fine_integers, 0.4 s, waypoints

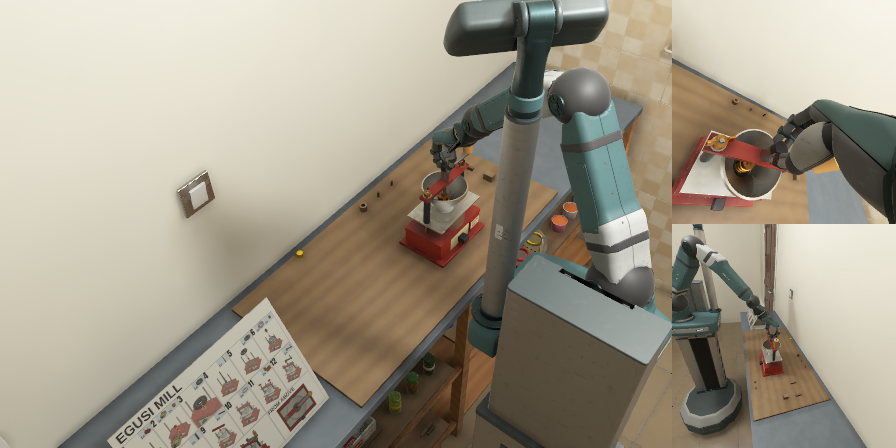R 281 532 271, 3 -1 -100, 36 93 0, 14, tips 13 32 124, 24 59 124, 5 61 125. Base. Camera -793 -190 1378, 48 51 -71, 67 -74 -8
28113,53191,27117,5769,30545,-89,1357,1335,3152,12424,2377,5897,12432,511,6122,12467,0,0,0

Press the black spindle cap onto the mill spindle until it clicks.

28046,53122,26280,5782,30562,-290,0,1625,5444,11610,2187,4912,12102,560,4927,12010,7,0,-2
